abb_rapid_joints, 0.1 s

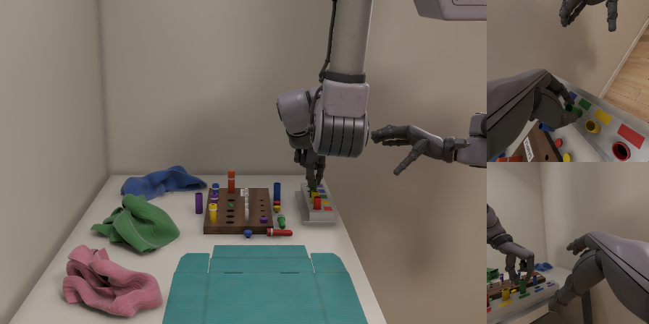R joints 16 -7 59 91 -66 -66, 489 61 132, -6 89 -44, 70 35 62, 96, tips 15 -12 123, 26 105 124, 5 106 125, -16 106 122, -40 102 103. L joints -6 5 102 21 -63 -28, 433 249 75, 0 0 -100, -90 44 0, 5, tips 15 -31 124, 21 -58 126, 5 -44 66, -12 -42 59, -28 -39 53. Torso joints 708. Base. Camera -1129 424 533, 97 0 -25, 0 -100 0
T_ROB_R: MoveAbsJ [16.0,-6.6,59.2,91.4,-65.8,-66.2], vmax, fine, tool0;
T_ROB_R: g_MoveTo 96.0;
T_ROB_R: Set_thumb [15.1,-12.1,123.1];
T_ROB_R: Set_index [25.9,105.5,124.4];
T_ROB_R: Set_middle [5.0,106.4,125.3];
T_ROB_R: Set_ring [-16.1,106.2,121.7];
T_ROB_R: Set_little [-39.7,102.0,103.2];
T_ROB_L: MoveAbsJ [-6.2,4.6,102.2,21.2,-62.8,-28.3], vmax, fine, tool0;
T_ROB_L: g_MoveTo 5.3;
T_ROB_L: Set_thumb [15.1,-30.6,124.4];
T_ROB_L: Set_index [21.4,-57.9,125.5];
T_ROB_L: Set_middle [5.0,-43.9,65.9];
T_ROB_L: Set_ring [-11.6,-41.6,58.7];
T_ROB_L: Set_little [-27.6,-39.4,53.0];
Set_torso [708.1];
Set_base [0.0,0.0,0.0];

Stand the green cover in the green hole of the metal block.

T_ROB_R: Set_thumb [15.0,-12.0,123.1];
T_ROB_R: Set_index [25.9,105.4,124.4];
T_ROB_R: Set_ring [-16.1,106.2,121.8];
T_ROB_L: MoveAbsJ [-6.0,4.6,101.0,21.4,-61.8,-28.7], vmax, fine, tool0;
T_ROB_L: g_MoveTo 0.0;
T_ROB_L: Set_thumb [16.1,-36.4,123.1];
T_ROB_L: Set_index [20.3,-52.3,123.6];
T_ROB_L: Set_middle [5.0,-43.8,66.0];
T_ROB_L: Set_ring [-11.7,-41.5,58.8];
T_ROB_L: Set_little [-27.8,-39.4,53.1];
